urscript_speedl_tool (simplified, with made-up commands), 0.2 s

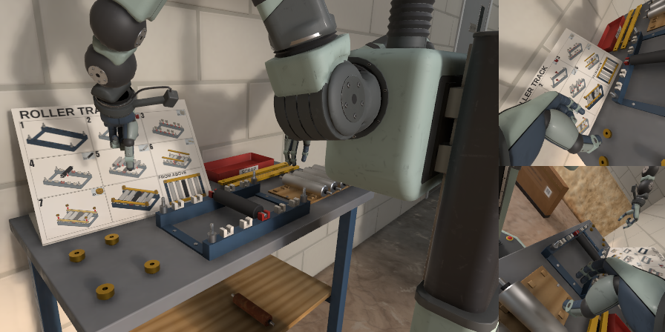R 145 265 934, 0 100 -1, -71 -1 -71, 40, tips 13 13 104, 20 65 106, 6 65 105, -9 34 55. L -220 182 614, 1 100 1, 34 0 -94, 29, tips 13 -11 104, 12 -67 105, 5 -37 62, -8 -34 55. Base. Camera 375, 1 29 96, 100 -2 0

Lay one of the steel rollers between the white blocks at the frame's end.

right: speedl(in_tool([0.001, -0.119, 0.126, 0.00, 0.00, 0.00]), a=5)
right: rq_move(128)
right: set_thumb([0.000, 0.000, 0.000])
right: set_index([0.000, 0.000, 0.000])
right: set_middle([0.000, 0.000, 0.000])
right: set_ring([0.000, 0.000, 0.000])
left: speedl(in_tool([0.002, 0.000, -0.001, 0.00, 0.00, 0.00]), a=5)
left: rq_move(165)
left: set_thumb([0.000, 0.000, 0.000])
left: set_index([0.000, 0.000, 0.000])
left: set_middle([0.000, 0.000, 0.000])
left: set_ring([0.000, 0.000, 0.000])
set_base([0.000, 0.000, 0.00])
